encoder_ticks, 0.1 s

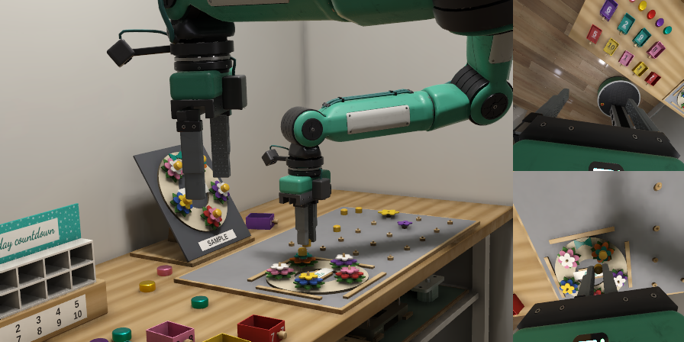R joints 4 26 -29 97 24 -87 54, 441 -239 77, 1 0 -100, -42 -91 0, 16. L joints 30 63 -44 116 64 -91 43, 467 363 310, 0 0 -100, 0 -100 0, 110. Torso joints 945. Base. Camera 236 1246 483, 19 -96 -18, -98 -19 -4
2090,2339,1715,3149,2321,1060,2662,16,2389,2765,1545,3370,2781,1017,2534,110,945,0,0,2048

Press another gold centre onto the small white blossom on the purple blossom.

2024,2375,1715,3210,2318,1078,2686,0,2391,2764,1545,3370,2782,1015,2533,110,944,0,0,2048
